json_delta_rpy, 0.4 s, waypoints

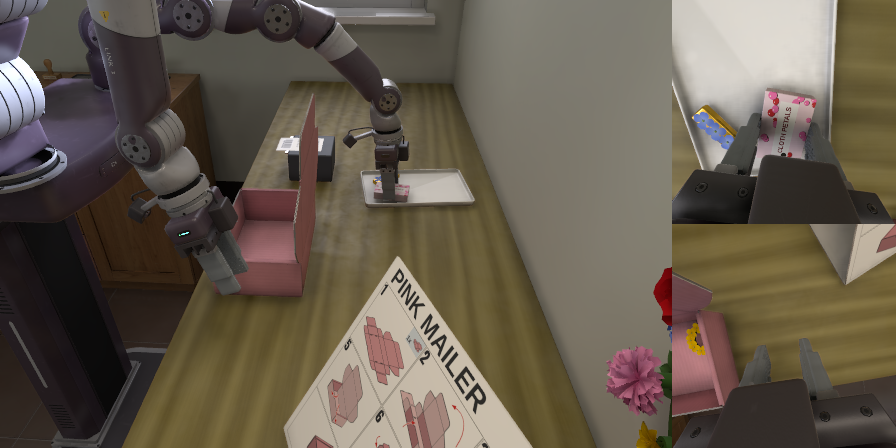R 366 -242 930, 34 -5 -94, -2 -100 5, 36. L 617 241 803, 11 -2 -99, -16 -99 0, 52. Base. Camera 552 -758 1383, -6 82 -57, 100 6 -1

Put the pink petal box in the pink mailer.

{"right": {"position": {"x": 0.2, "y": 0.0, "z": -0.1}}, "left": {"position": {"x": -1.7, "y": 0.6, "z": 24.7}, "grip": 0.52}, "base": {"forward": 0.1, "left": 0.0, "turn_left": 0.0}}
